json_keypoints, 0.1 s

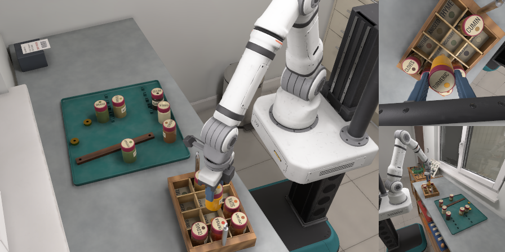R 439 229 168, 0 0 -100, -76 -65 0, 44. Base. Camera 714 812 1071, -23 -66 -71, -95 32 0
{"arm": {"points": [438.7, 229.0, 288.2, 463.2, 249.4, 168.2, 414.2, 207.7, 168.3]}, "base": [0.0, 0.0, 0.000]}

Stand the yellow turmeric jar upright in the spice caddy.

{"arm": {"points": [440.1, 229.7, 261.0, 461.6, 247.4, 140.9, 418.6, 211.0, 141.1]}, "base": [0.1, 0.0, 0.000]}
